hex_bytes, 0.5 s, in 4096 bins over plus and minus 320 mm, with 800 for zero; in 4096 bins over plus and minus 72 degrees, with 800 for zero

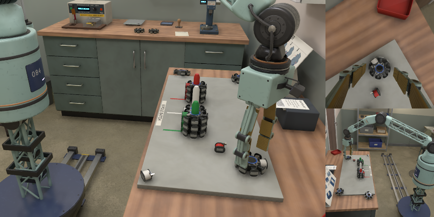R 253 462 638, 0 100 0, -72 0 -69, 99. Base. Camera 1384, 1 46 89, 100 -1 0

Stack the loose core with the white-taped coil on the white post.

8007FE8B38008008006FD800800800
